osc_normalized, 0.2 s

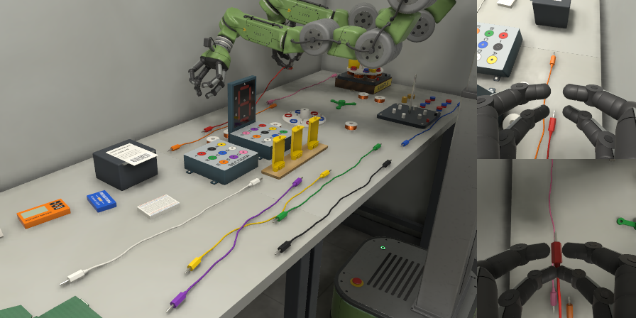R 596 -82 139, -3 -45 -89, -100 6 0, 12, tips 18 -14 131, 18 14 130, -18 6 143, -18 -6 143. L 623 389 143, -4 70 -71, 100 8 2, 12, tips 18 14 131, 18 -14 130, -18 -16 147, -18 16 147. Base. Camera -282 1403 560, 54 -72 -43, -80 -60 0

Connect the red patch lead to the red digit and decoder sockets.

[0.002, 0.016, 0.001, -0.005, 0.000, 0.000, 0.82, 0.000, 0.000, 0.000, 0.000, 0.000, 0.000, 0.000, 0.000, 0.000, 0.000, 0.000, 0.000, 0.001, 0.016, -0.007, -0.005, 0.000, 0.000, 0.81, 0.000, 0.000, 0.000, 0.000, 0.000, 0.000, 0.000, 0.000, 0.000, 0.000, 0.000, 0.000, 0.000, 0.008, 0.001]
